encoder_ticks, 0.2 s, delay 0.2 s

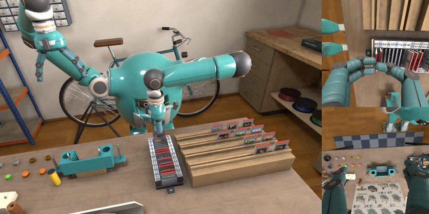R joints 45 143 22 93 -32 115 123, 311 -310 324, 0 0 -100, 0 100 0, 126, tips 0 -75 146, 12 74 147, -12 74 147. L joints 140 47 -81 110 -66 86 91, 396 -3 68, -1 0 -100, 100 -2 -1, 0, tips 0 8 128, 12 -7 130, -12 -7 130. Torso joints 352. Base. Camera 1010 -64 598, -83 11 -55, 17 98 -6
2564,3670,2299,3104,1689,3356,3452,126,0,-75,146,12,74,147,-12,74,147,3636,2588,1122,3304,1299,3023,3087,0,0,8,128,12,-7,130,-12,-7,130,352,0,0,2048

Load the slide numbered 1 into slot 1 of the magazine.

2564,3670,2299,3104,1689,3356,3451,126,0,-75,146,12,74,147,-12,74,147,3631,2587,1119,3307,1293,3019,3089,0,0,0,124,12,2,125,-12,2,125,352,0,0,2048
